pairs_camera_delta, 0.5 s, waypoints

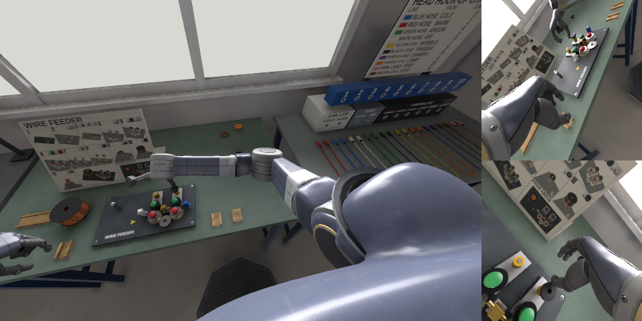R -289 73 672, 0 62 79, -50 -68 53, 42, tips 16 20 124, 24 76 125, 6 77 125, -10 40 66, -21 39 60. L -554 263 436, 1 61 79, -43 72 -55, 17, tips 15 -24 125, 16 -69 126, 7 -43 74, -10 -41 66, -22 -39 59. Base. Head -26 52. Camera 637, 0 -62 -78

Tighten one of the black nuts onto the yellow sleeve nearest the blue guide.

R: position x=+16 y=+27 z=-20 rotation rx=-0.4 ry=+0.1 rz=+0.2 grip=+6 thumb thumb_x=-1 thumb_y=-7 thumb_z=+0 ring ring_x=+0 ring_y=+0 ring_z=+0 little little_x=+0 little_y=+0 little_z=+0 | L: position x=+1 y=+0 z=-1 rotation rx=-0.1 ry=-0.1 rz=+0.1 grip=-1 thumb thumb_x=+0 thumb_y=+0 thumb_z=+0 index index_x=+0 index_y=+0 index_z=+0 middle middle_x=+0 middle_y=+0 middle_z=+0 ring ring_x=+0 ring_y=+0 ring_z=+0 little little_x=+0 little_y=+0 little_z=+0 | base forward=+0 left=+0 turn_left=+0.0 | head pan=+0.1 tilt=+0.0
